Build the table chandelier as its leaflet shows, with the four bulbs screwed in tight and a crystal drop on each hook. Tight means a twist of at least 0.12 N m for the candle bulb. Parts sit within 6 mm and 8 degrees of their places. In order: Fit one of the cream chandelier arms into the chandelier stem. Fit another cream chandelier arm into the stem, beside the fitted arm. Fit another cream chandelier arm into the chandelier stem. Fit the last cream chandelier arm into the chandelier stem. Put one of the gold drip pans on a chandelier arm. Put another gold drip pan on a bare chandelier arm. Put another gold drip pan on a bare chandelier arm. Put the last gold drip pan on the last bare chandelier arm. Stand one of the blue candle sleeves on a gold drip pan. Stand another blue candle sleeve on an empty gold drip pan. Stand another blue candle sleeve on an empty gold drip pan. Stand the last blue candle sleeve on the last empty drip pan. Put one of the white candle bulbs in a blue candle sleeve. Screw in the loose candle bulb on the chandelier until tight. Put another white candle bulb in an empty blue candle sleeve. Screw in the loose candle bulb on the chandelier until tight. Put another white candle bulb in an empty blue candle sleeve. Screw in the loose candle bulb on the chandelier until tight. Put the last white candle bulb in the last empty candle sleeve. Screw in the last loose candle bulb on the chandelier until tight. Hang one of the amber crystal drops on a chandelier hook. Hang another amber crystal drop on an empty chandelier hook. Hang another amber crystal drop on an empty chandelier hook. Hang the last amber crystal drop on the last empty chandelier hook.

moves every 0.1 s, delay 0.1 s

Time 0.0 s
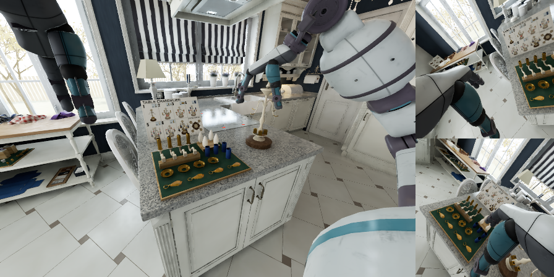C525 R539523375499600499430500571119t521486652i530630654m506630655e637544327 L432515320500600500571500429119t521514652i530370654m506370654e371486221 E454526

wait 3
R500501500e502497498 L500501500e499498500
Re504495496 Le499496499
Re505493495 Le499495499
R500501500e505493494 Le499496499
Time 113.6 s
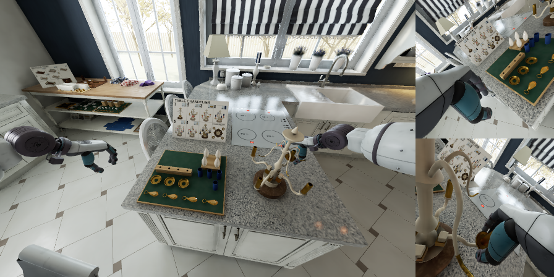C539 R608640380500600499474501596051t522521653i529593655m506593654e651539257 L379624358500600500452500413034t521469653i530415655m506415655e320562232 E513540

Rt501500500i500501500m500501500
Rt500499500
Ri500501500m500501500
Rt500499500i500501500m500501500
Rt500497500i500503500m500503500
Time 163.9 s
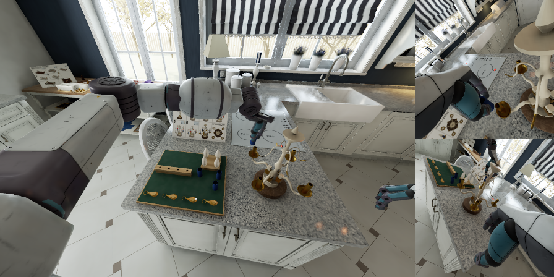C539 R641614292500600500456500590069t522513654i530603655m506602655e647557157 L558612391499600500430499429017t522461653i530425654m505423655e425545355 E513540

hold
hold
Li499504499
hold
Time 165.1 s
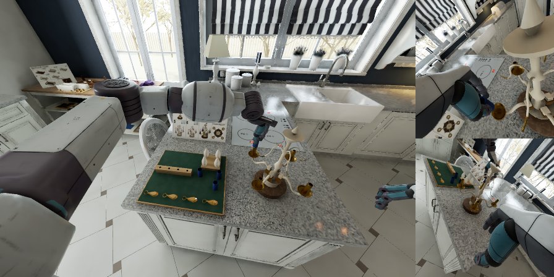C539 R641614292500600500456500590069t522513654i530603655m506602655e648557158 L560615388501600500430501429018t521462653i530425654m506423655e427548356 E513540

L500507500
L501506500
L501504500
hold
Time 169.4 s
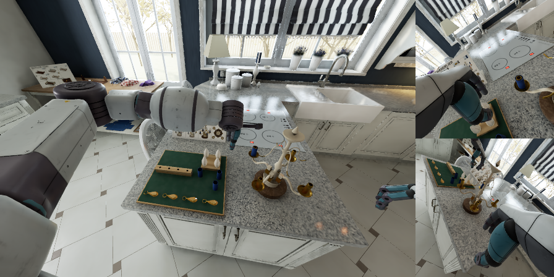C539 R641614292500600500456500590069t522513654i530603655m506602655e648557157 L519616380503600502497502400041t522473653i530412655m505411654e401548350 E513540

L442533485498464503500e486519493
L446539487498469503500e486523492
L450545489499474503500e484525491
L458547492499484502500e482524490
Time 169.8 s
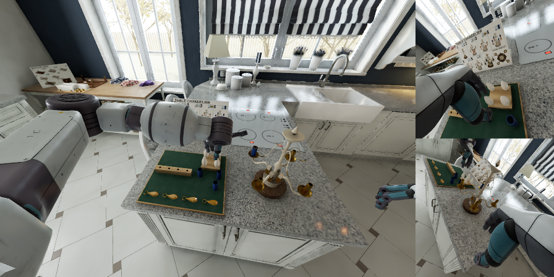C539 R641614292500600500456500590069t522513654i530603655m506602655e648557158 L495633375501600501544500410041t522473653i530412655m505411654e394557347 E513540

L466544495499492502500e482520489
L476537498e486515491
L485528499e491511494
L493517499
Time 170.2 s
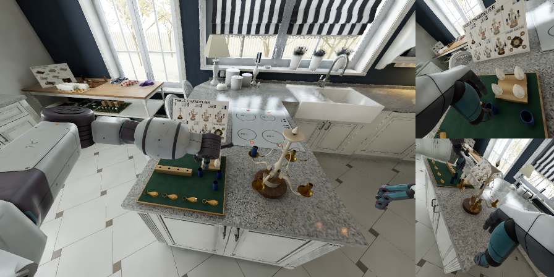C539 R641613292500600500456500590069t522513654i530603655m506602655e648557157 L486646375500600500547500412041t522473653i530412655m505411654e388564343 E513540

L498506500
hold
hold
hold
hold
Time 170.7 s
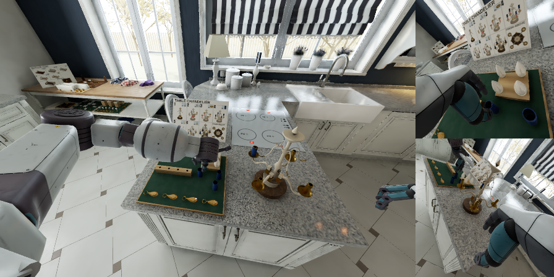C539 R641614292500600500456500590069t522513654i530603655m506602655e648557157 L486647375500600500547500412041t522473653i530412655m505411654e387564343 E513540

L500508501
L499515501
L499520500
L499518500
L500517500e502506499
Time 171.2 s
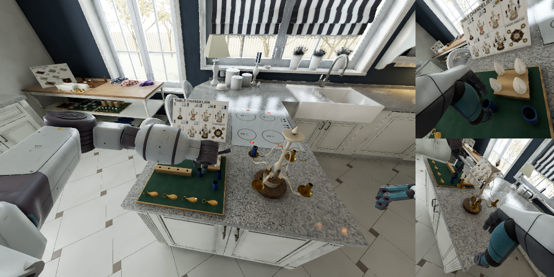C539 R641614292500600500456500590069t522513654i530603655m506602655e648557157 L485653375500600500547500412041t522473653i530412655m505411654e388568342 E513540

L500516500e502505500
L500510500
hold
hold
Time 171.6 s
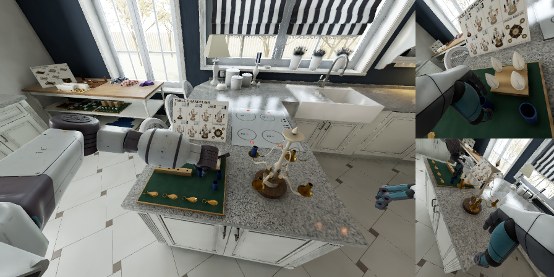C539 R641614292500600500456500590069t522513654i530603655m506602655e648557157 L485658375500600500547500412041t522473653i530412655m505411654e389570342 E513540

hold
hold
Lt500496500i500504500m500503500
Lt500492500i500508500m500507500
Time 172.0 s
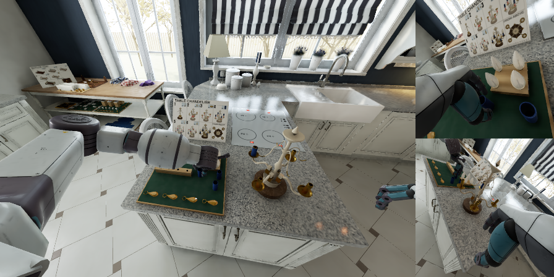C539 R641614292500600500456500590069t522513654i530603655m506602655e648557157 L485658375500600500547500412039t522472653i530412655m505412654e389570343 E513540

Lt500489500i500510500m500510500
Lt500489500i500511500m500511500
Lt500496500i500506500m500505500
Lt500501500i500502500m500501500
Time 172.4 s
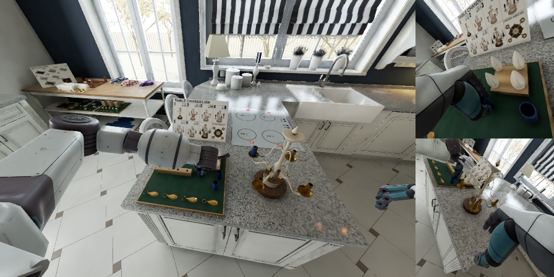C539 R641614292500600500456500590069t522513654i530603655m506602655e648557157 L485658375500600500547500412020t522463654i530423655m505422655e389570343 E513540

Lt500494498i500504498m501501499
Lt501488496i500507497m501503498
Lt501486496i500508497
Lt501490497i500506498m500503499
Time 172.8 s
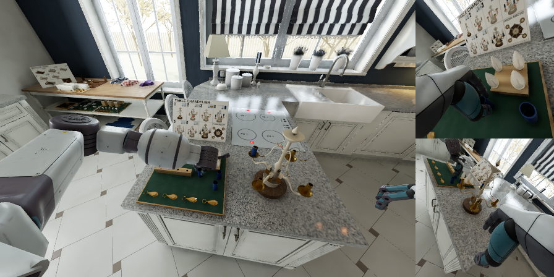C539 R641614292500600500456500590069t522513654i530603655m506602655e648557157 L485658375500600500547500412018t522461653i530423654m506422654e389570342 E513540

L500498500
L500494500
L500488500
L500483500
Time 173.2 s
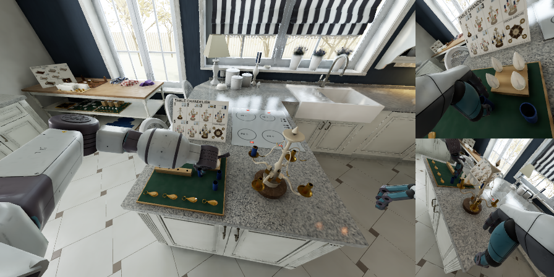C539 R641614292500600500456500590069t522513654i530603655m506602655e648557157 L485656375500600500547500412018t522461653i530423654m506422654e388569342 E513540

L500484500
L500491500
L500498500
hold
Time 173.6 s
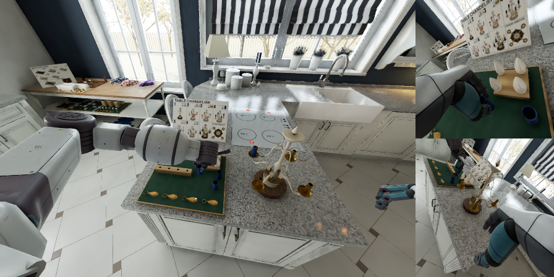C539 R641614292500600500456500590069t522513654i530603655m506602655e648557157 L485652375500600500547500412018t522461653i530423654m506422654e387567342 E513540

hold
L507494497e505495503
L514487493e511494506
L525480488i500507498m500504498e520494510
L533478483500501500500t501491498e527496513
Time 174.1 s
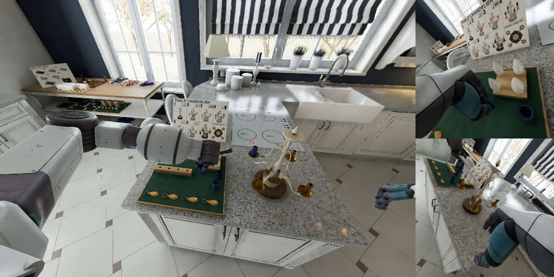C539 R641614292500600500456500590069t522513654i530603655m506602655e648557158 L489648373500600500547500412018t522461653i530423654m506422654e392566345 E513540

L542473478500505500500e533494515
L547469476500509500500t501490498i499507498e536491516
L550468474500513500500t501491498i499506498m500503499e538488515
L551468473501516500500t501490497e539486514
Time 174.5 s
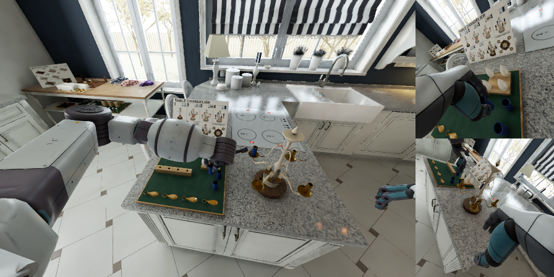C539 R641614292500600500456500590069t522513654i530603655m506602655e648557157 L505637364500600501539500408018t522462653i530424654m506422654e406562350 E513540

L552467473501518500500e539483512
L551469474500519500500e539483511
L551469474499519500500t501491498e538482509
L550470475498518500500t501490498i500507498m501504499e538484507
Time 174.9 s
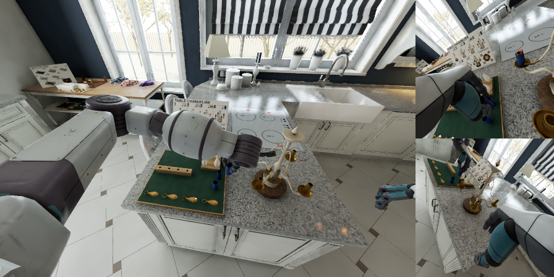C539 R641614292500600500456500590069t522513654i530603655m506602655e648557158 L528623351500600501512501401018t522461653i530423654m505422654e422555355 E513540

L547471477499515500500t501491498i500506498m501503499e537484505
L540477479499512500500t501489497i500507498e534488504
L532483483499508499500t501491498i499506499e528492503
L524489488499505499500
